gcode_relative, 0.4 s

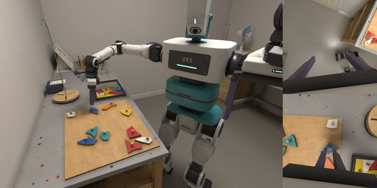R 389 -494 83, 12 -8 -99, -55 -83 0, 26. L 409 318 310, 0 0 -100, 0 -100 0, 128. Base. Camera 850 295 573, -69 -57 -46, -63 78 -2

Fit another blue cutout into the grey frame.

T1 G91 G1 X0.3 Y0.3 Z-12.1
